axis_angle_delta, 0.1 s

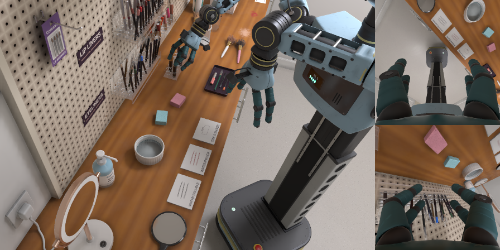R 379 -481 191, 64 14 -75, 8 96 25, 53, tips 19 -36 131, 19 34 131, -19 34 131, -19 -34 131. L 412 -9 417, 0 0 -100, 0 -100 0, 112, tips 19 66 131, 19 -66 131, -19 -66 131, -19 66 131. Camera 874 426 1009, -35 -55 -76, -89 45 9

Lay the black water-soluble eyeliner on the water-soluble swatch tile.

right position: 0.9 -0.4 -1.3; rotation: -0.05 -0.75 -0.65 12.2; gripper: 5.8; thumb: 0.0 -0.2 0.0; index: 0.0 0.3 0.0; middle: 0.0 0.3 0.0; ring: 0.0 -0.3 0.0
left position: 0.0 0.0 0.0; rotation: -0.46 -0.89 -0.06 0.1
